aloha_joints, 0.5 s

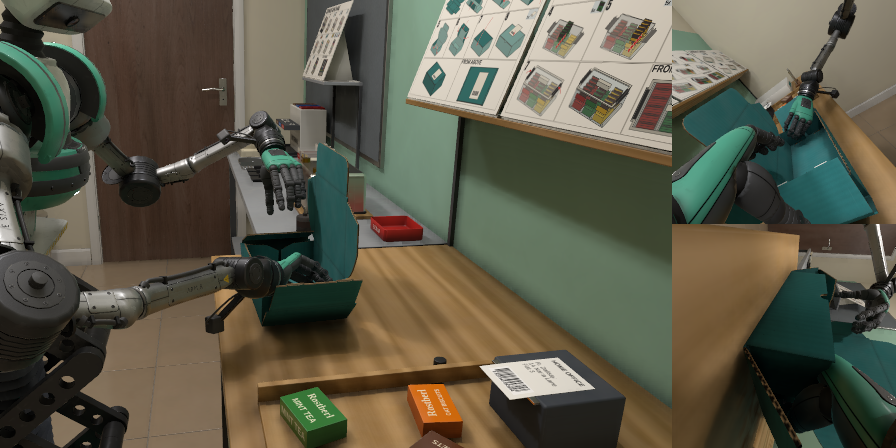R joints 29 55 -50 113 38 -16 -51, 524 -109 32, 83 5 -56, 1 99 10, 0, tips 12 41 122, 18 52 125, 4 54 125, -13 55 121, -30 50 109. L joints 35 32 -11 101 89 -87 -51, 483 133 149, 2 -34 -94, -14 93 -34, 96, tips 15 10 123, 21 -103 125, 4 -105 125, -12 -106 122, -27 -100 105. Torso joints 216. Base. Camera 313 -1041 459, 24 93 -28, 97 -24 3
[0.610, 0.561, -0.197, 1.770, 1.549, -1.525, -0.892, 1.00, 0.015, 0.010, 0.123, 0.021, -0.103, 0.125, 0.004, -0.105, 0.125, -0.012, -0.106, 0.122, -0.027, -0.100, 0.105, 0.502, 0.952, -0.867, 1.976, 0.670, -0.282, -0.893, 0.00, 0.012, 0.041, 0.122, 0.018, 0.052, 0.125, 0.004, 0.054, 0.125, -0.013, 0.055, 0.121, -0.030, 0.050, 0.109, 0.216, 0.000, 0.000, 0.000]

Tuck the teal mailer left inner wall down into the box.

[0.521, 0.527, -0.058, 1.647, 1.727, -1.527, -1.071, 1.00, 0.015, 0.012, 0.123, 0.021, -0.106, 0.124, 0.004, -0.107, 0.126, -0.012, -0.106, 0.122, -0.029, -0.104, 0.102, 0.486, 0.937, -0.871, 1.939, 0.648, -0.241, -0.907, 0.00, 0.018, 0.066, 0.111, 0.020, 0.038, 0.119, 0.004, 0.046, 0.121, -0.012, 0.052, 0.120, -0.027, 0.049, 0.108, 0.216, 0.000, 0.000, 0.000]
